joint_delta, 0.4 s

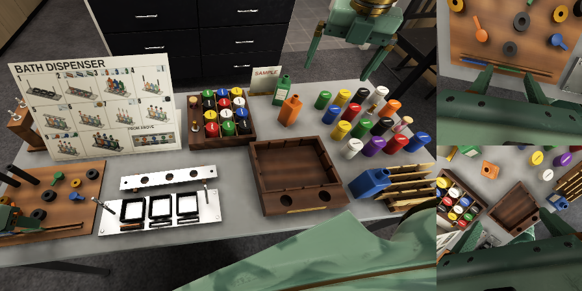R joints 134 77 -117 109 -120 118 -144, 416 -423 310, 0 0 -100, -71 -71 0, 110. L joints 92 70 -114 108 90 -65 48, 435 374 71, 14 -3 -99, -25 -97 -1, 60. Torso joints 313. Base. Head -22 55. Camera 142 -27 587, 53 -21 -82, -38 -93 0

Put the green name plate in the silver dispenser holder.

L490475462474466555499500 B500500500
